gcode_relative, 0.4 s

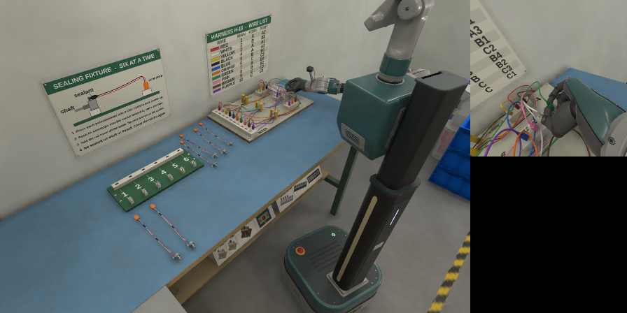R 704 -106 857, 50 72 -49, 82 -57 1, 0, tips 19 37 106, 20 56 107, 6 45 61, -10 44 55, -22 42 50. Base. Camera -473 777 1608, 68 -33 -65, -45 -90 -1

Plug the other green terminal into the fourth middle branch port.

G91 G1 X0.3 Y0.4 Z-1.2
